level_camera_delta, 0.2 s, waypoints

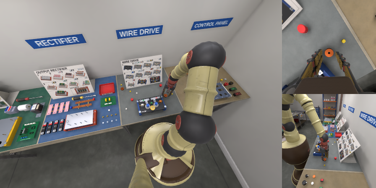R 262 838 496, 0 100 0, 92 1 -38, 50. Base. Camera 1730, 0 86 51, 100 0 0

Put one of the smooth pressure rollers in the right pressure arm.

R500512500 B500500500
